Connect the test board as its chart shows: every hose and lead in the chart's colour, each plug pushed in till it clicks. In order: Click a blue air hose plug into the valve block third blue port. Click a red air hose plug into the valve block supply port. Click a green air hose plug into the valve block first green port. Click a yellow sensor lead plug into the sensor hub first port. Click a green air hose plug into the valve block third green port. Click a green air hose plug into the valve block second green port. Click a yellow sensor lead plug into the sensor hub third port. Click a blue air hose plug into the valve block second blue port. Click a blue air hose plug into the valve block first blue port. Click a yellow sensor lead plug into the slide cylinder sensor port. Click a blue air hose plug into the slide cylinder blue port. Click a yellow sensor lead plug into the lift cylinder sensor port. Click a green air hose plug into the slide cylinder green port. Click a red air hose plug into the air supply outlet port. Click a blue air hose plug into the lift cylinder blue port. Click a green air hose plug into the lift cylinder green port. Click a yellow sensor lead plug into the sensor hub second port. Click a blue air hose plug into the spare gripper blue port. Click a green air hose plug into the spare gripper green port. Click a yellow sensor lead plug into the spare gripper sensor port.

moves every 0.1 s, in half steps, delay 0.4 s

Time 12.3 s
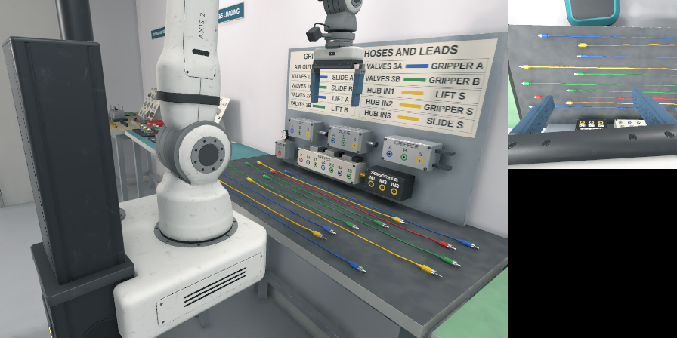C517 R549516447500600500435500576110e478432395

hold
B500500502
B500500508
B500500517
B500500528
R498500500 B500500539
R498500502 B501500550
B501500561
B501501572
B500501580
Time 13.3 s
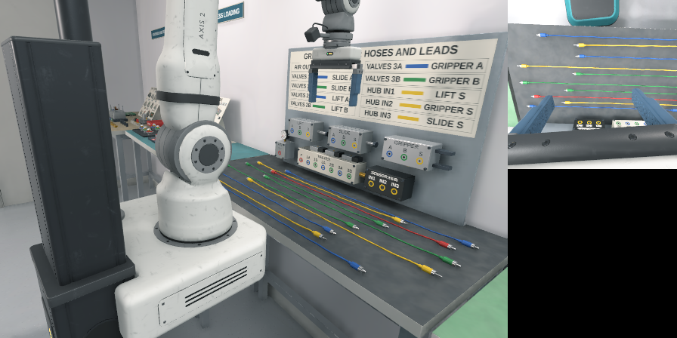C517 R547516450500600500433500574110e477432396

B500502588
R498500502 B501503596
B501502605
B501502612
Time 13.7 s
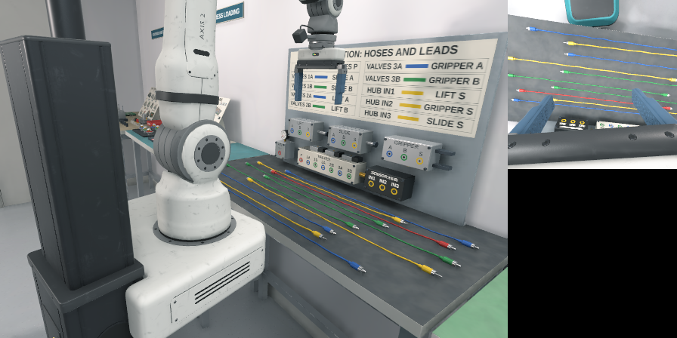C517 R538516460500600500424500565110e475432397

B502504616
R498500504500498500500 B503506615
B499502615
B498502618
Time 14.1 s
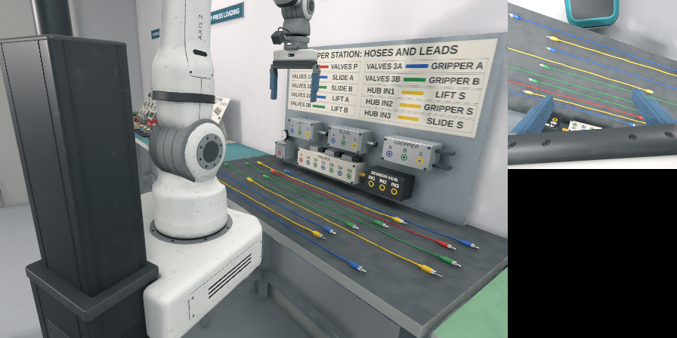C517 R521516473500600500413500549110e472433399

B499508610
B498508611
B498505613
B502510610
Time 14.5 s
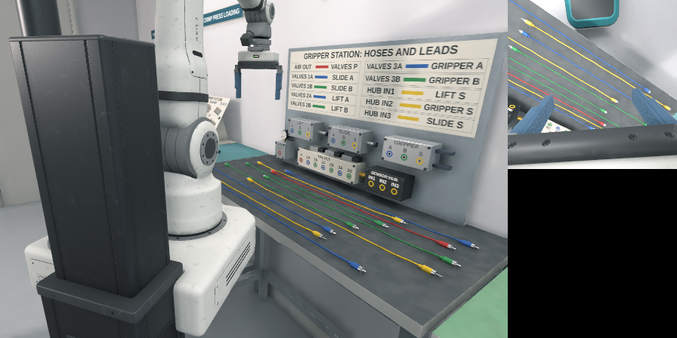C517 R497516485500600500403500524110e468433402

B505513599
B501506584
B500506584
B501512574
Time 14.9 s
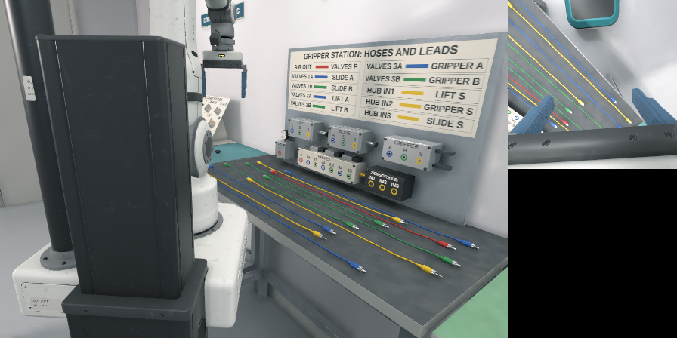C517 R471515489499600501400499498110e462432403

B499510567
B496508567
B499512558
R494502502 B499515547
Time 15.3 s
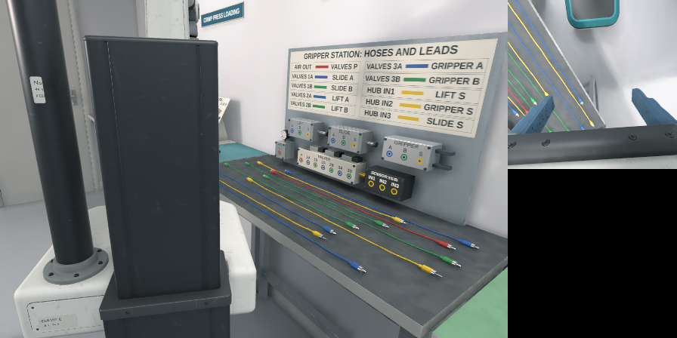C517 R446515490499600501403500476110e458432404

B497512537
R514498499500502500500 B497512530
B497514521
hold
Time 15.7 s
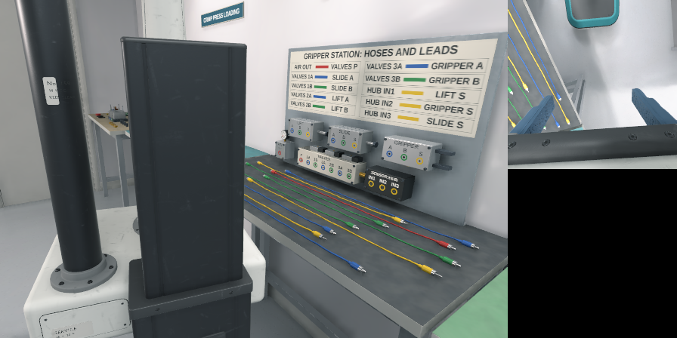C517 R428516487500600501408500461110e456432403

B502514509
B513514507
B525514498
B534511484
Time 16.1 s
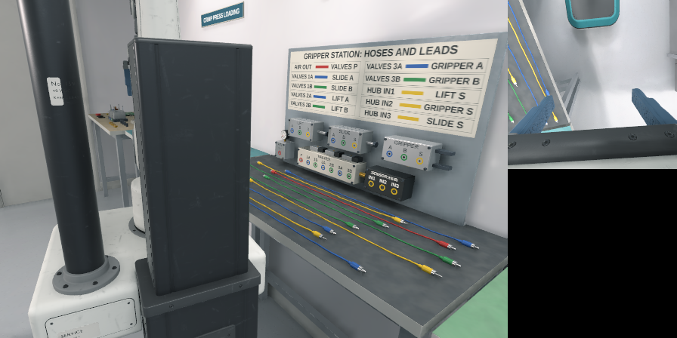C517 R422516486501600500410501457110e455433404

B540510481
B541509481
R498500498 B540508481
B536508481
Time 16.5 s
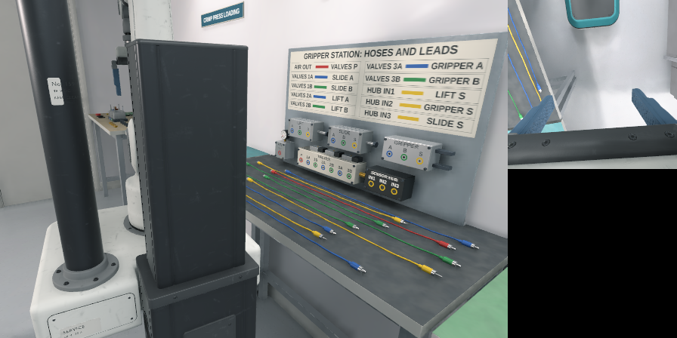C517 R414516491501600501412501453110e449433412

B529508481
B518507481
B507507480
B501507476
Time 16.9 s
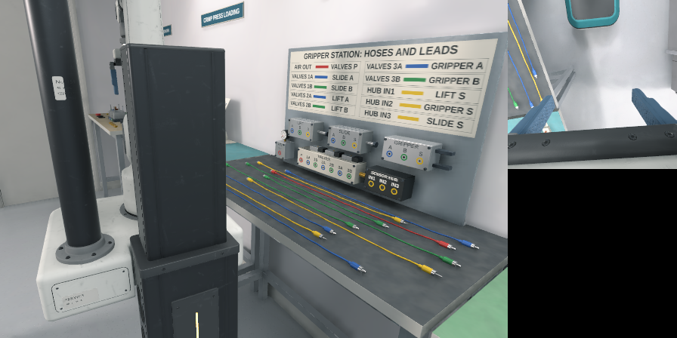C517 R406516506500600500412501453110e441432427

B499506472
R500500502 B499506461
B499506449
R502500500 B499506436
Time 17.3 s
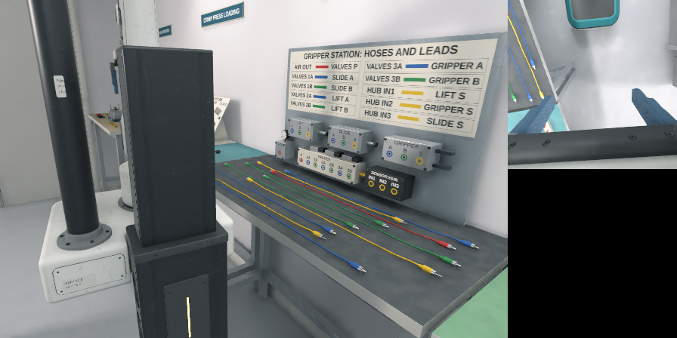C517 R405516513500600500411501455110e439433431

B499505423
R502500502 B498505411
R502498500 B498505401
B499504394
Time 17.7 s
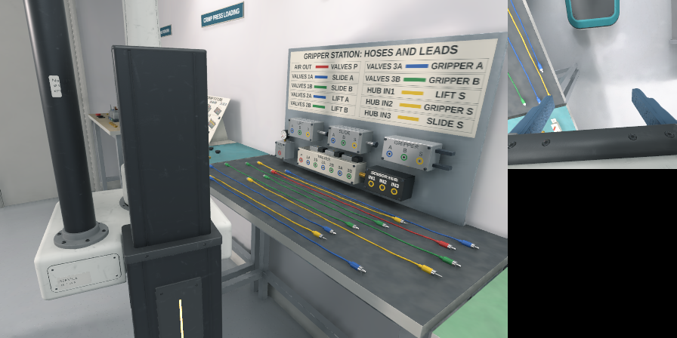C517 R412516516500600500408501462110e440432432

B501503387
R504502504 B499505385
B499504385
R498498496502502500500 B502501392
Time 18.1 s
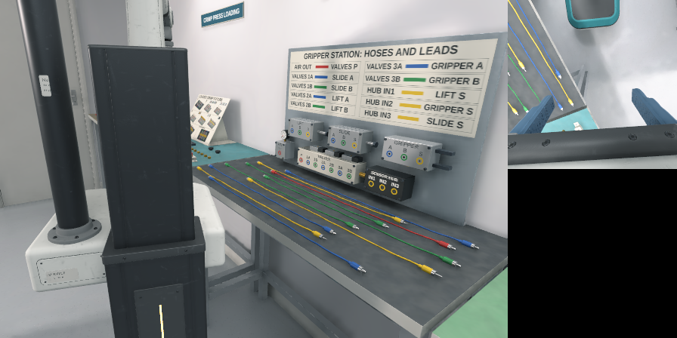C517 R431516519501600500402501479110e444432433

B501501394
B498504401
B500500412
R500500500 B503496427
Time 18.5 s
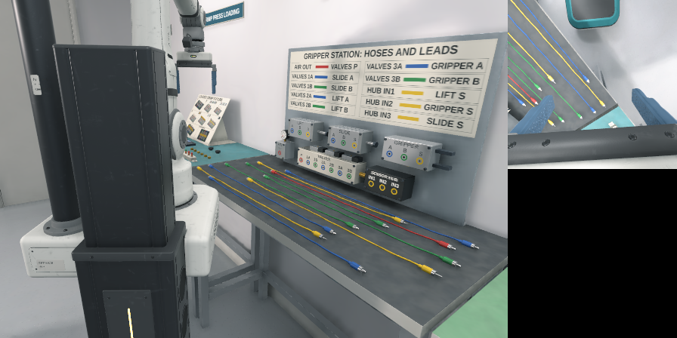C517 R457515519501600501400501503110e449432433

B501499437
R490498496500498500500 B500500449
B501497465
hold
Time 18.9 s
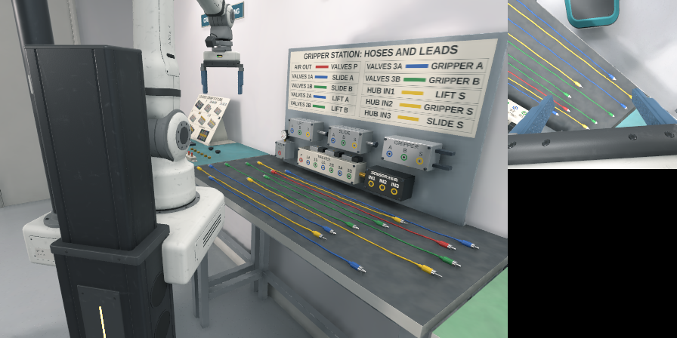C517 R480515515501600501403501525110e453432431

R500502502
R490496498
hold
hold
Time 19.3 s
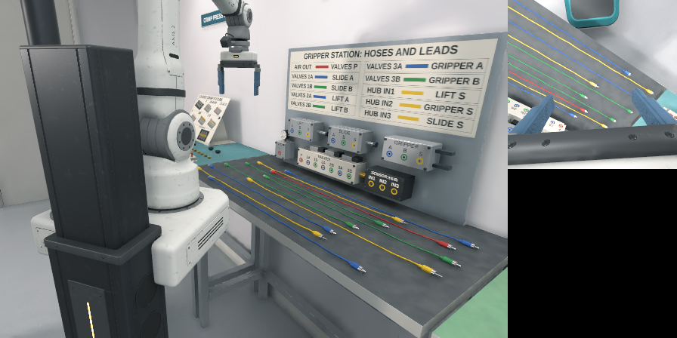C517 R490516512500600500406500533110e454432431

hold
hold
hold
hold
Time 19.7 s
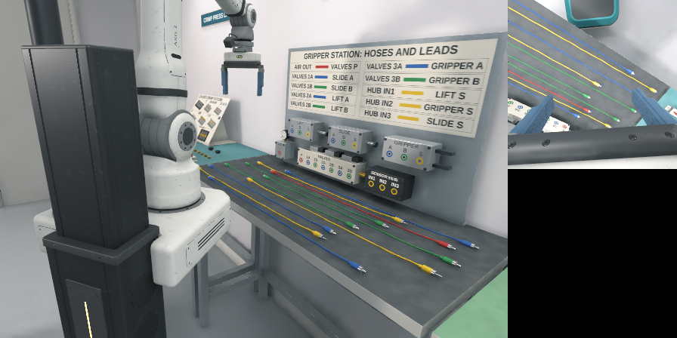C517 R491516511500600500406500534110e454432431

hold
hold
R500502500 B500500500
R500508500e500508500
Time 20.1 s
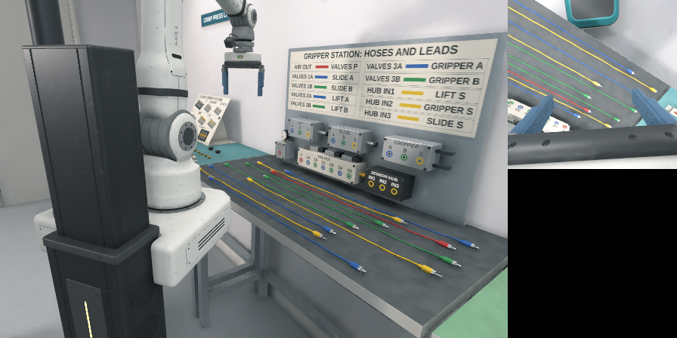C517 R490516511500600500406500534110e454432431

R500518500e500520500
R500528500e500532500
R500538500e500540500
R500548500e500544500
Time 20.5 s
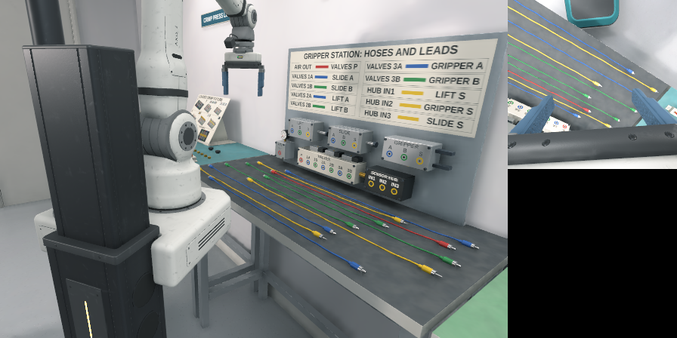C517 R490517512500600500406500534110e454433431

R500556500e502544502
R500550500e500542502
R500544500e500542500
R500540500e500542498
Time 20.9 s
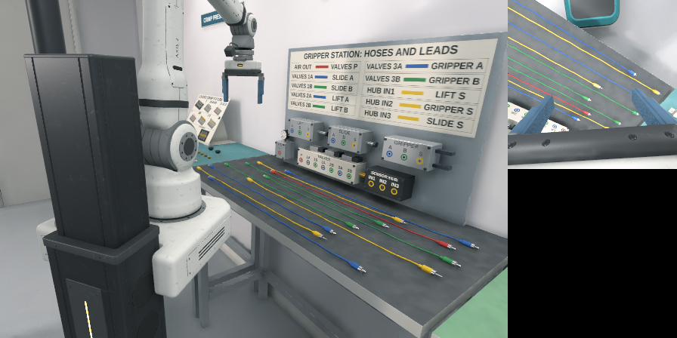C517 R490525512500600500406500534110e454441431

R500542500e500542500
R500540500e500542500
R500542500e500542500
R500540500e500542498
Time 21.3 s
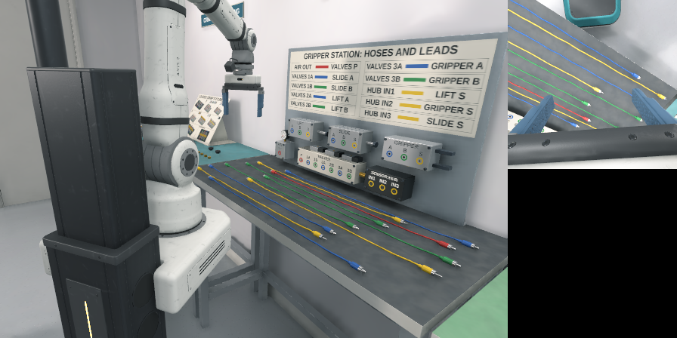C517 R490535512500600500406500534110e454450431

R500542500e500542500
R500542500e500542500
R500540500e500542500
R500540500e500542500
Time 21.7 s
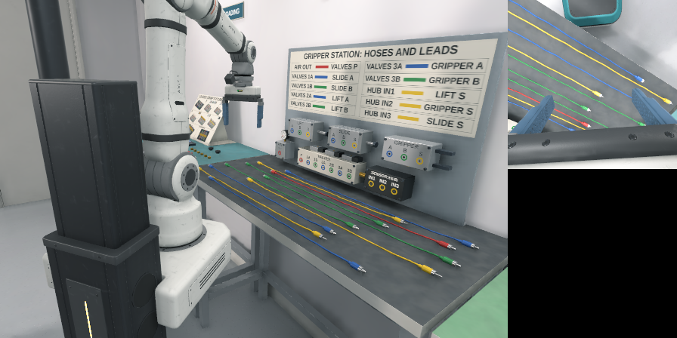C517 R490544512500600500406500534110e454459431

R500540500e500542500
R500540498e500542500
R500542500e500542500
R500542500e500542500
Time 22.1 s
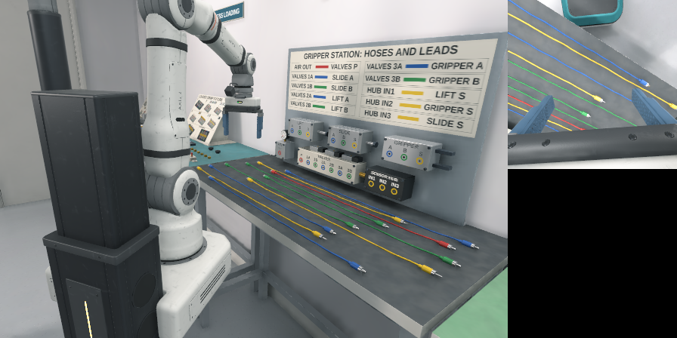C517 R490552512500600500406500534110e454468431

R500544500e500542500
R500540500e500542500
R500536500e500542498
R500528500e498542496
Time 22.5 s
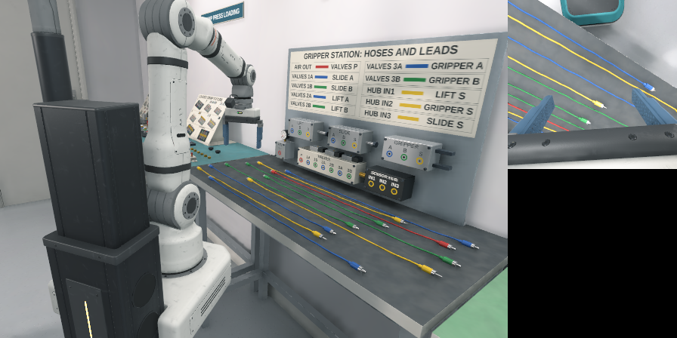C517 R490561512500600500406500534110e454476431

R500520500e498530496
hold
R500502500
hold
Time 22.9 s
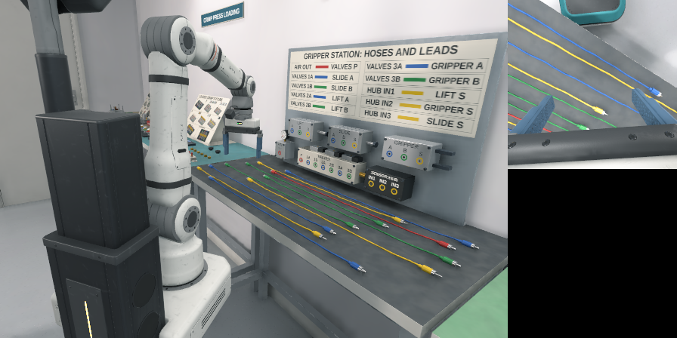C517 R490569512500600500406500534110e454485431

hold
hold
R517504519504492498460
R534508543508484494460
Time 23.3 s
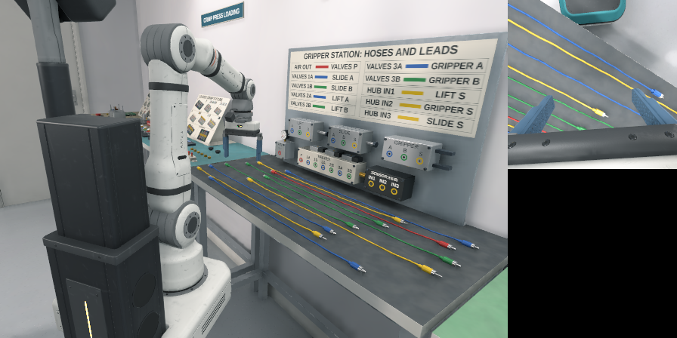C517 R490570512500600500406500534110e454487431

R551514562510476492460
R555514570514470489460
R557514572516466489460
R555512570518466489460
R553512566520466491460
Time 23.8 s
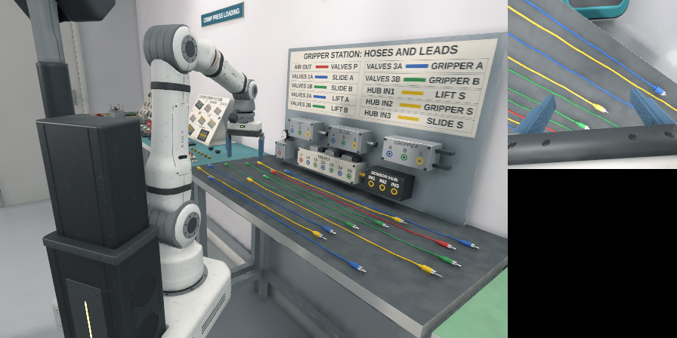C517 R495571517503600504404502527097e457487437

R551512562520466491460
R551512560520466491465
R551512562520466493500
R551512560520466495500
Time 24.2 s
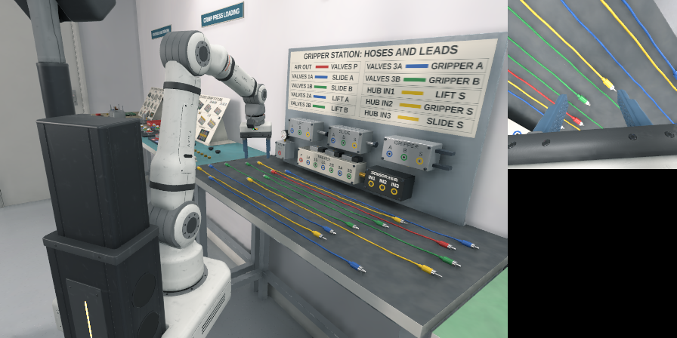C517 R507574532507598516400507504061e462490446

R553512560520466497500
R555514560520466497500
R557520562522466499500
R557532558522466499500
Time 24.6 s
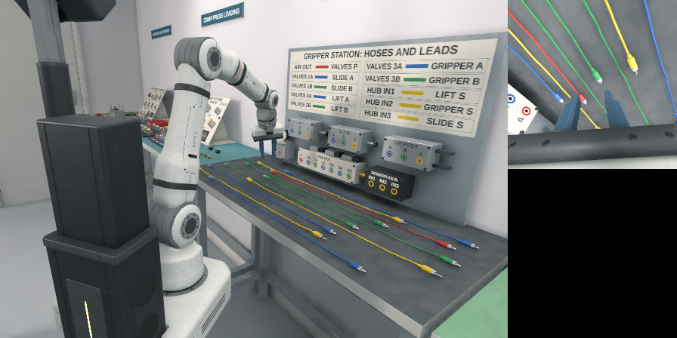C517 R517576545506595531403513480025e469493454

R554546550520468499500
R540556534516474501500
R525554521510482502500
R510534508506490500500
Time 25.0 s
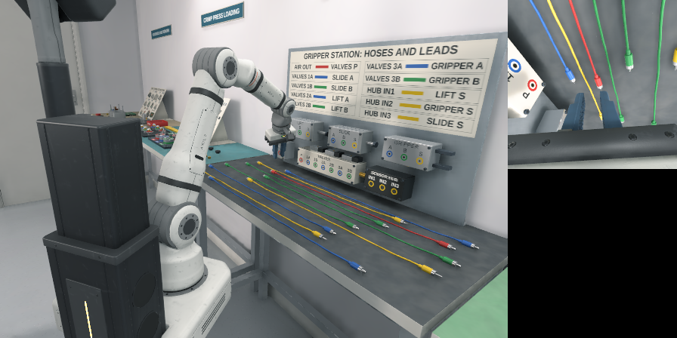C517 R529580558497589545411518459021e480499463

hold
hold
R500498500
R500502502
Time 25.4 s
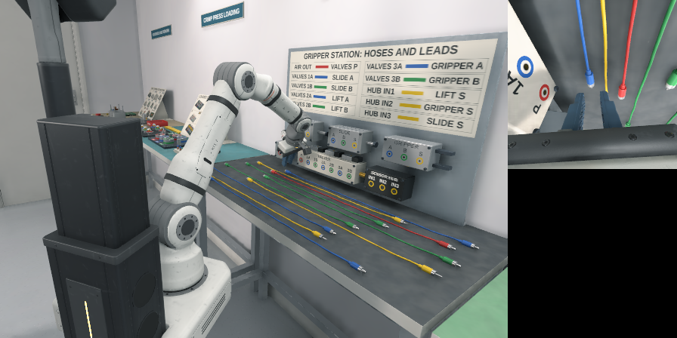C517 R536591565489585552419522446021e489505470

R502514504
R502526508500500502500
R504530508
R502522504
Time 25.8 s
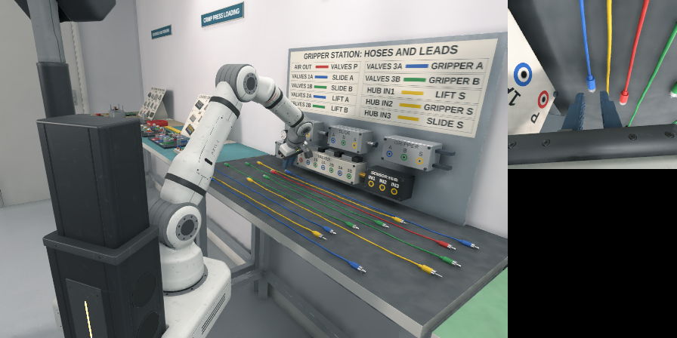C517 R536591565489584552419523446021e489505470

R502512500
hold
R500500500
R500498500500500500493
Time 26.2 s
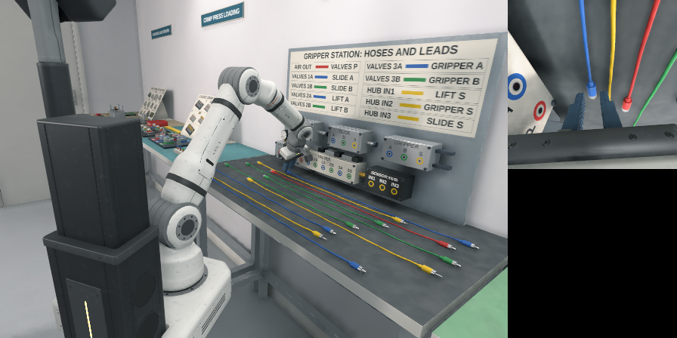C517 R537596566488584552419522445021e491508472

R500500500
hold
hold
R500500500500500500486
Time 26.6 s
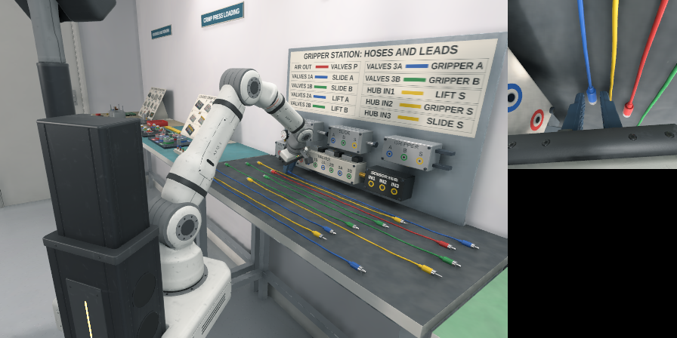C517 R537597566488584552419522446021e491508472

hold
hold
hold
hold
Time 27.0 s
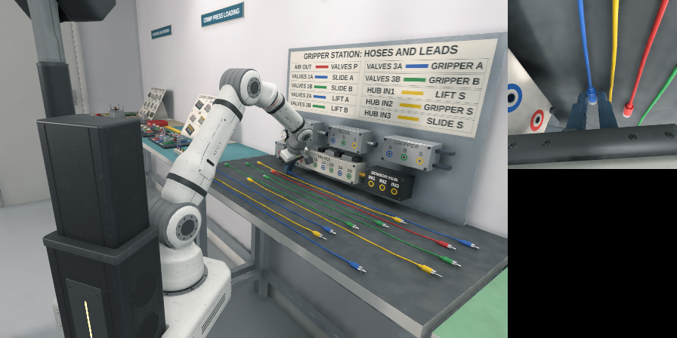C517 R537597566488584552419522446012e491508472

hold
R494478494500504500500
R487454489500510500500
R481436475498522502500
R476438465496532504500
R474446457496536506500
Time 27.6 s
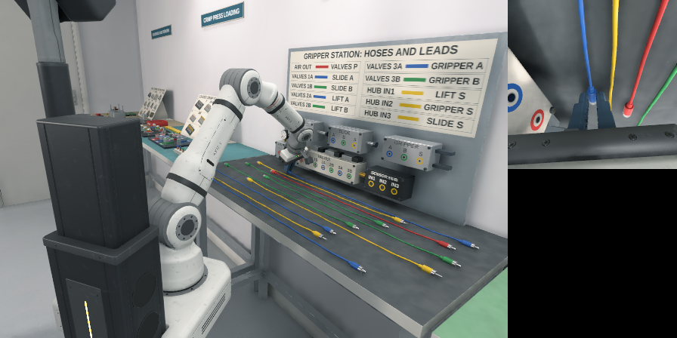C517 R537596566488584552418522446011e490507472

R474456449498538506500
R484466445498538504500
R494474442498538504500
R507480442498538506500
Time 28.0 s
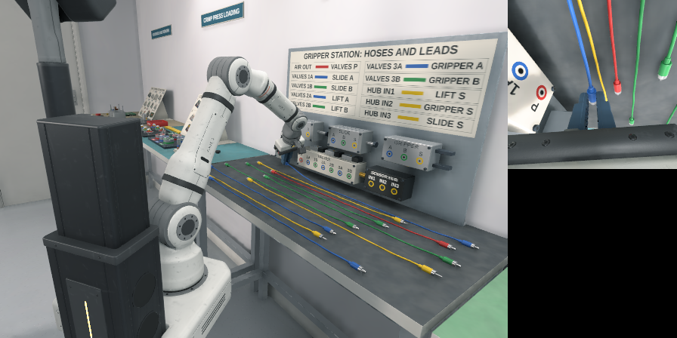C517 R532584559497585553409519464011e481499462

R517486441498538506500
R526490443498538506500
R528492445498538506500
R532494447500538504500
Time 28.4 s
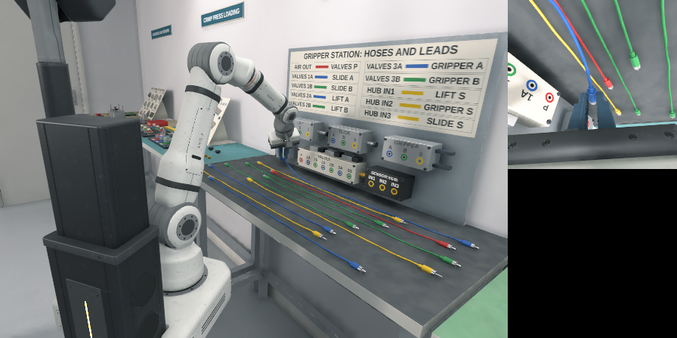C517 R530578547508585551402515491011e472492451

R536496448500538504500
R538498448500538506500
R540498450500538506500
R542498450502538504500
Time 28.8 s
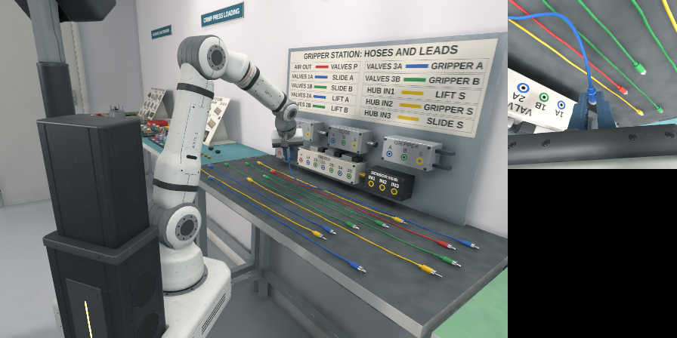C517 R536576535519586548402511518011e469490445

R544498450502538504500
R548500450502538504500
R550502452502538504500
R558506459502538504500
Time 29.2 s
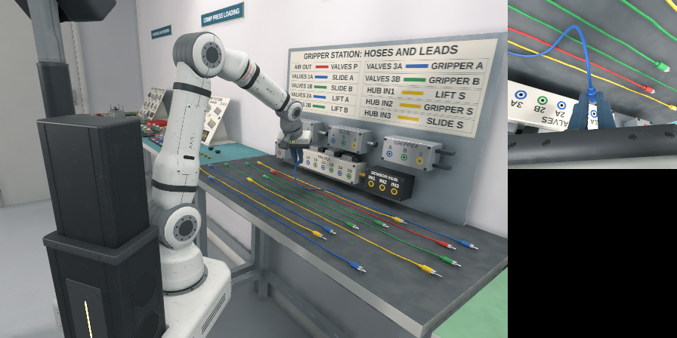C517 R545576525528586542411507545011e468489441

R567510471502538504500
R572522489502538504500
R570532503504534502500
R557538512502522500500
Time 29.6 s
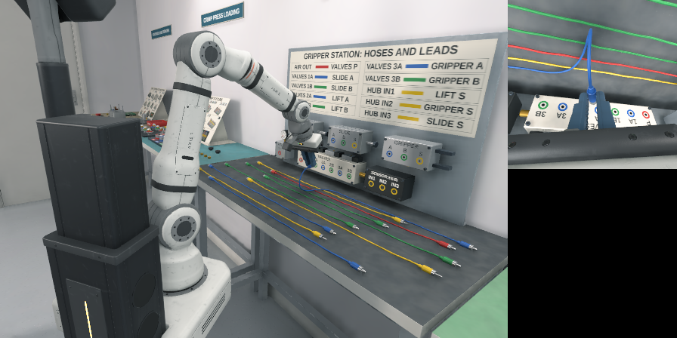C517 R555576515536587535426503568011e470490441

R537534512
R516520509
hold
R500500500
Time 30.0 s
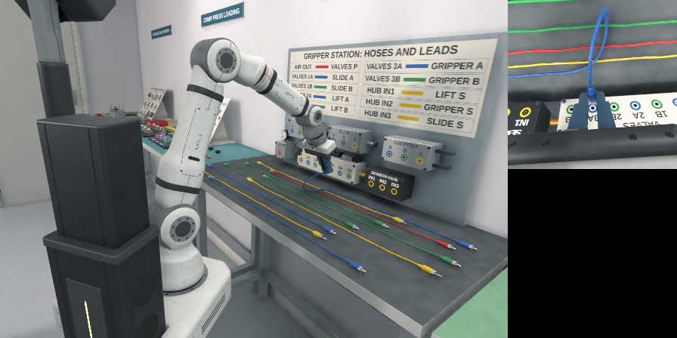C517 R569582515541587528444500583011e479493447

hold
R502500502
R513496513500502500500
R523492523
R521494521500502500500
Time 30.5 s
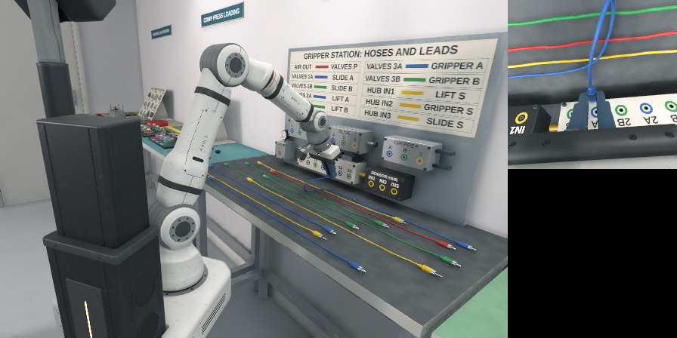C517 R572585516541587528444500583011e482495449

R512498509
R508498506
R508500506
R512500507502500500500
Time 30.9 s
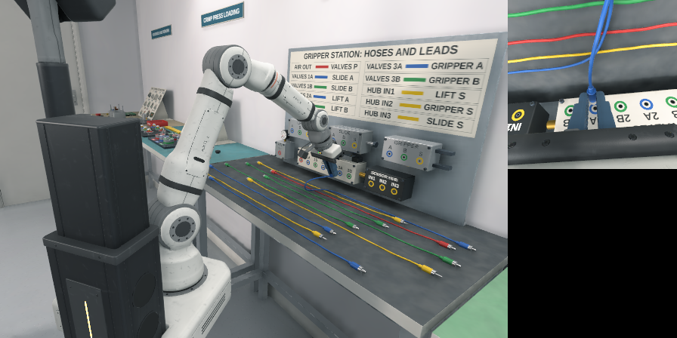C517 R575584519541587527445500584011e485496452

R515500511
R521500513
R523500515
hold
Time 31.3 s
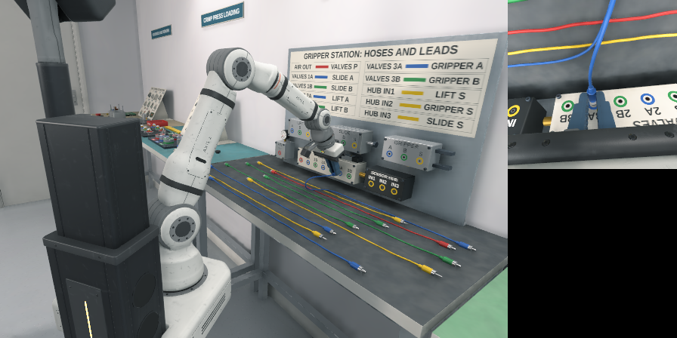C517 R576584520541587527446500584011e486497452

hold
R506500506
R500500500
hold
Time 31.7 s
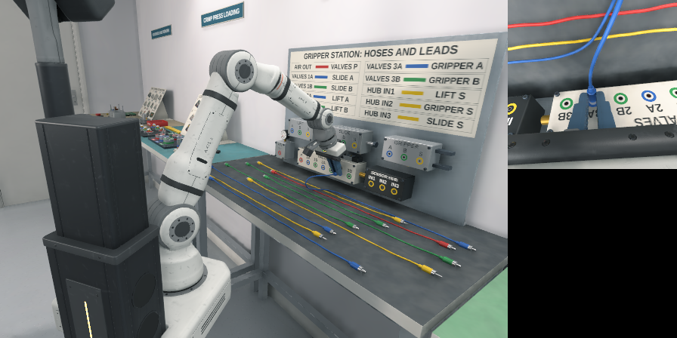C517 R578584521540588526445499584011e488498454

hold
R500498500500500500510
R500498500500500500505
hold
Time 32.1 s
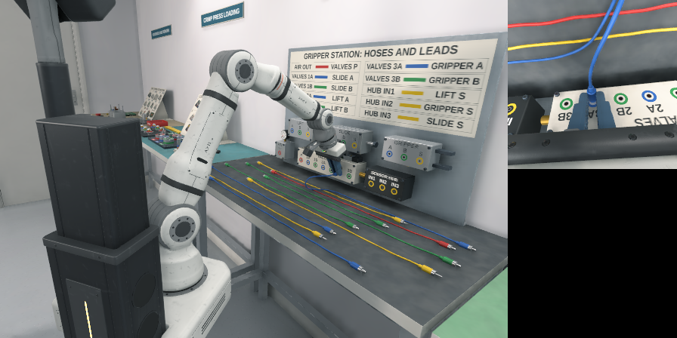C517 R578584521541587527445499584011e487497453

hold
R498502500500500500505
hold
R500500500
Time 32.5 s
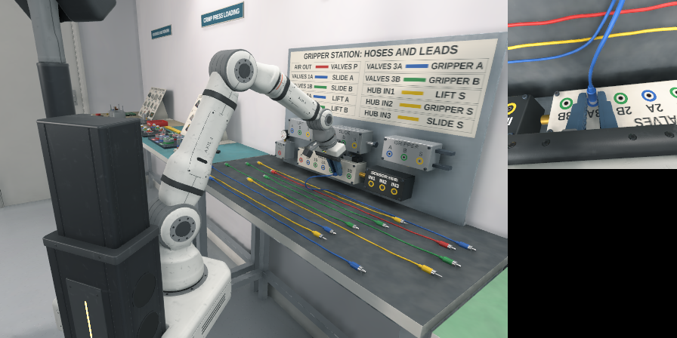C517 R578584521541587527445499584020e487497453

hold
R498496498
R486482493
R469468485500496500500
